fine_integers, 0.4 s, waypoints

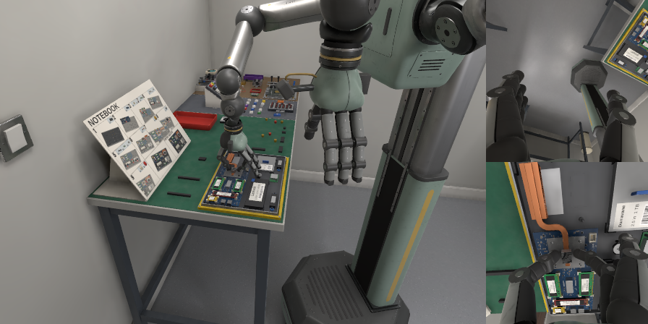R 492 -112 38, -2 -5 -100, -94 35 0, 19, tips 0 -20 144, 23 85 142, 0 17 146, -23 84 142. L 396 362 359, 0 0 -100, 1 -100 0, 126, tips 0 76 145, 23 -74 147, 0 -74 147, -23 -74 147. Base. Camera 615 798 620, -14 -84 -52, -99 17 0
49215,-11218,3771,17704,-25455,483,1946,0,-1973,14365,2303,8465,14241,0,1743,14560,-2303,8423,14205,39638,36201,35901,-31381,-128,3,12610,0,7573,14487,2303,-7402,14656,0,-7402,14656,-2303,-7403,14656,0,0,0

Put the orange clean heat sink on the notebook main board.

49215,-11218,4971,17695,-25443,484,3627,0,-2805,14460,2303,10197,12978,0,2478,14649,-2303,10210,12947,39655,36180,35911,-31408,-6,19,12610,0,7573,14487,2303,-7402,14656,0,-7402,14656,-2303,-7403,14656,52,-17,-4
